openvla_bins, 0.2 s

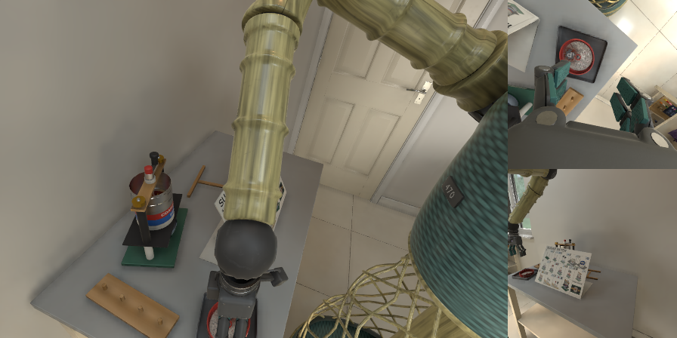R -43 287 489, -14 78 61, -4 61 -79, 80. Base. Camera 720, 14 -78 -61

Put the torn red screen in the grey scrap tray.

done
